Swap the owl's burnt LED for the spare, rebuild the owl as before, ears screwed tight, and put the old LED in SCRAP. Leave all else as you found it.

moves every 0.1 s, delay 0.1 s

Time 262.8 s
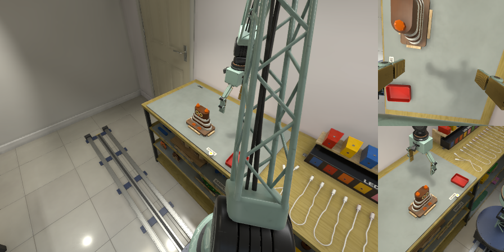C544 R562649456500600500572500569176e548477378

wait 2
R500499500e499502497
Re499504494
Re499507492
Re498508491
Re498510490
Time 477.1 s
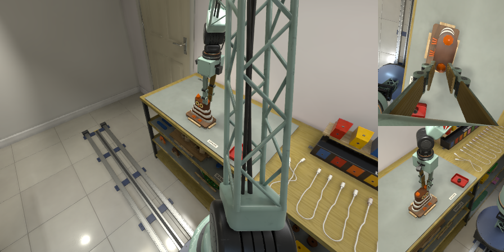C544 R525635452500600500559500581031e527468368

R500500500501461500500
R500500499500461500500
R500500500500461499500
R500500500500461500500
R500500500500461500500
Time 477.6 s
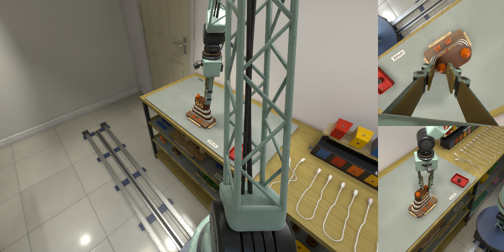C544 R525635452500600500487500599031e527467368

R501500501500461500500
R499500500500461500500
R500500500500460500500
R500500500500461500500
R500500500500467500500
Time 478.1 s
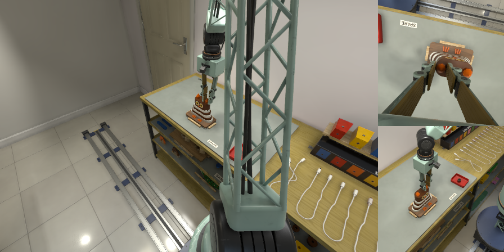C544 R525635452500600500422500562031e527468368

R500500500500483500500
hold
R500500500500500500500
R500500500500500500487
hold
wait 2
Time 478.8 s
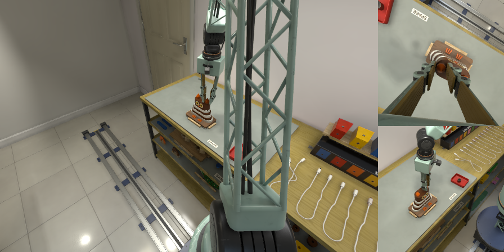C544 R525635452500600500410500543031e527468368

hold
hold
R500500500500500500493
R500500500500500500504
hold
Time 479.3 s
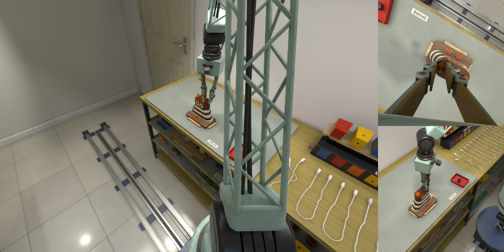C544 R525635452500600500410500543022e527468368

hold
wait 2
R500500500500517500500
R500500500500534500500
R500500500500539500500
R500500500500539500500
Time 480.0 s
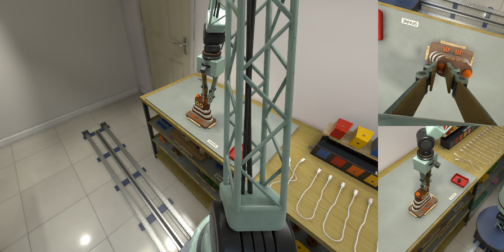C544 R525635452500600500434500575023e527468368

R500500500500539500500
R500500500500538500500
R500500500500539500500
R500500500500539500500
R500500500500539500500
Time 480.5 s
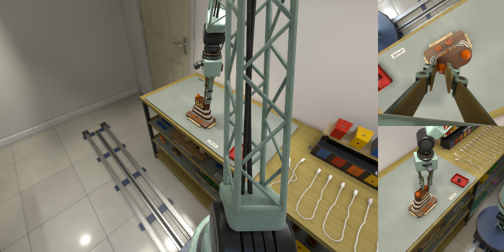C544 R525635452500600500496500600023e527468368

R500500500500539500500
R500500500500539500500
R500500499500538500500
R500500499500538500500
R500500499500539500500
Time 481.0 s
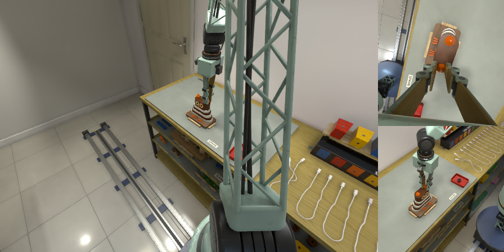C544 R525635452500600500566500576023e527468368

R500500499500539500500
R500500499500539500500
R500500499500539500500
R500500499500539500500
R500500499500539501500
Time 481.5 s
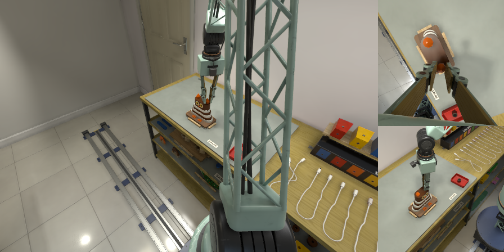C544 R525635452500600500600500502023e527467368

R500500499500539501500
R500500499500539500500
R500500500499538500500
R500500500499538501500
R500500499500539500500
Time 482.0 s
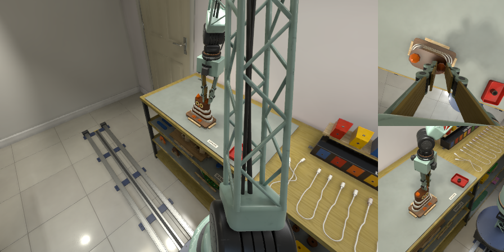C544 R525635452500600500574500433023e527468368

R500500499500539500500
R500500499500539500500
R500500500500539501500
R500500500500539500500
R500500500500539500500
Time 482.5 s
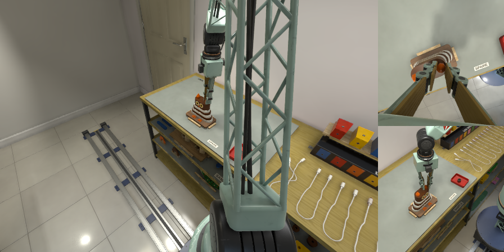C544 R525635452500600500515500401023e527468368

R500500500500538500500
R500500500500538500500
R500500500500539500500
R500500500500539500500
R500500500500539500500
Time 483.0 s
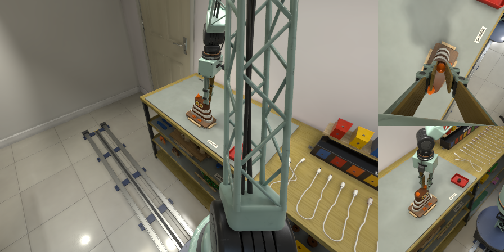C544 R525635452500600500438500422023e527468368

R500500500500539500500
R500500500500539500510
R500500500500528500508
R500500500500512500500
hold
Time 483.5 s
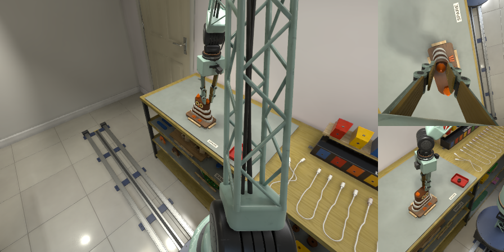C544 R525635452500600500406500467033e527468368

hold
R500500500500489500500
R500500500500473500500
R500500500500463500500
R500500500500460500500
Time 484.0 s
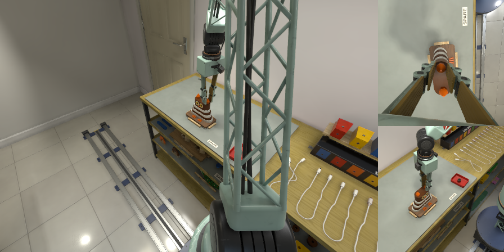C544 R525635452500600500418500443031e527468368

R500500500500461500500
R500500500500461500500
R500500500500461500500
R500500500500461500500
R500500500500460500500
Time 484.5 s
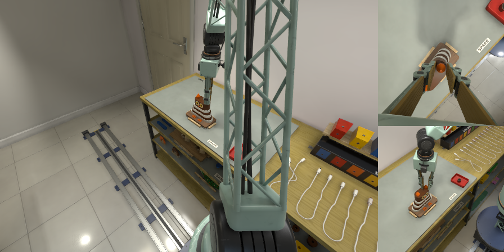C544 R525635452500600500480500402031e527468368

R500500500500461500500
R500500500500461500500
R500500500500461500500
R500500500500461500500
R500500500500461500500
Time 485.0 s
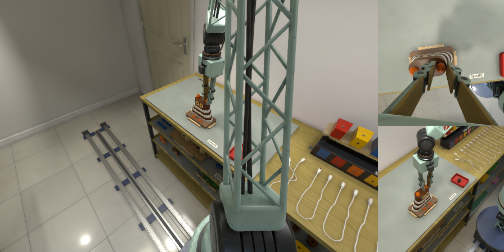C544 R525635452500600500553500415031e527468368

R500500500500461500500
R500500500500461500500
R500500500500461500500
R500500500500461500500
R500500500500461500500
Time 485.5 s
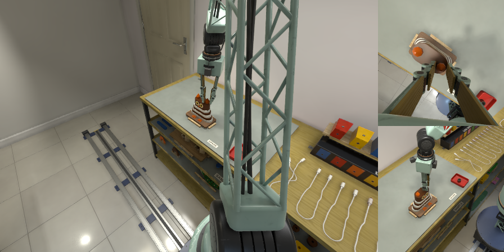C544 R525635452500600500597500476031e527468368

R500500500500461500500
R500500500500461500500
R500500500500461499500
R500500500500461499500
R500500500500461500500
